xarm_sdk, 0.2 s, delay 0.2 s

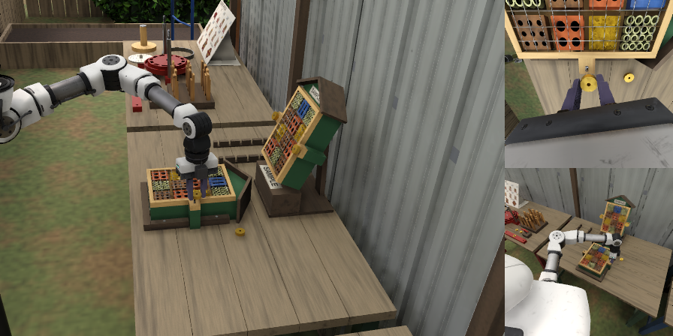R 683 -313 888, 0 0 -100, 99 -17 0, 28. Base. Camera 37 -1408 1730, 53 68 -51, 81 -58 6
arm.set_servo_cartesian([683.2, -312.6, 888.5, -179.9, 0.2, 80.4])
arm.set_gripper_position(220)
base.move(0.0, 0.0, 0.0)

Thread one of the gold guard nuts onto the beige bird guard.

arm.set_servo_cartesian([684.4, -301.4, 885.8, -180.1, -0.5, 80.3])
arm.set_gripper_position(145)
